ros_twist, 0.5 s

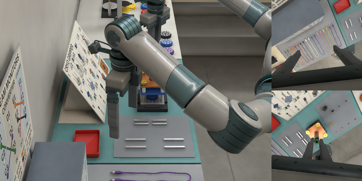R 570 -81 1058, 0 0 -100, -40 -92 0, 20. L 452 560 1212, 0 0 -100, 0 -100 0, 128. Base. Camera 105 1450 1979, 27 -77 -58, -94 -34 1

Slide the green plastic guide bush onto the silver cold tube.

right_twist: {linear: {x: 0.000, y: 0.000, z: -0.013}, angular: {x: 0.00, y: 0.00, z: 0.00}}
right_gripper: {position: 0.010}
left_twist: {linear: {x: 0.000, y: 0.000, z: 0.000}, angular: {x: 0.00, y: 0.00, z: 0.00}}
left_gripper: {position: 0.128}
cmd_vel: {linear: {x: 0.000, y: 0.000}, angular: {z: 0.000}}
